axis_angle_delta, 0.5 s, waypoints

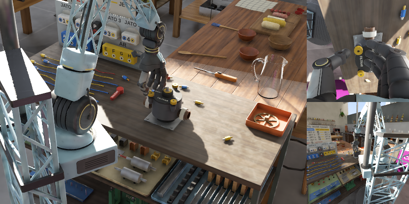R 506 239 992, 0 0 -100, 92 38 0, 39, tips 0 -32 176, 30 30 178, 0 30 178, -30 30 178. Base. Camera -321 -1158 2010, 43 71 -56, 87 -50 4

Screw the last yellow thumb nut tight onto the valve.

position: 0.2 -0.3 0.0; rotation: -0.01 0.00 1.00 54.1; gripper: 3.9; thumb: 0.0 0.1 0.0; index: 0.0 -0.1 0.0; middle: 0.0 0.1 0.0; ring: 0.0 0.0 0.0
base: 0.0 0.0 0.0
